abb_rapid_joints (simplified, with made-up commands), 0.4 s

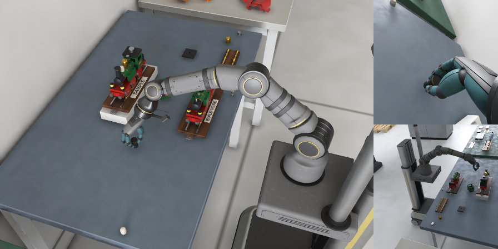R joints 11 47 22 67 15 44 -57, 630 109 55, 0 0 -100, 65 76 0, 13, tips 13 25 104, 20 50 105, 6 50 105. Torso joints 465. Base. Camera 183 844 1061, 22 -64 -74, -95 -32 -1
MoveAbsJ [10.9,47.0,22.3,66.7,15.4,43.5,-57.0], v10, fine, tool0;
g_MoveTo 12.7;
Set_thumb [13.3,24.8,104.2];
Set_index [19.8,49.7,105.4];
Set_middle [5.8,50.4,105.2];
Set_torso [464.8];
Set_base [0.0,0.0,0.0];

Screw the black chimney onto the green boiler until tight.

MoveAbsJ [18.3,35.6,31.4,78.1,18.2,53.6,-71.4], v200, fine, tool0;
g_MoveTo 0.0;
Set_thumb [14.3,36.3,100.7];
Set_index [18.8,44.2,103.4];
Set_middle [4.8,44.4,102.2];
Set_base [0.0,0.1,0.0];
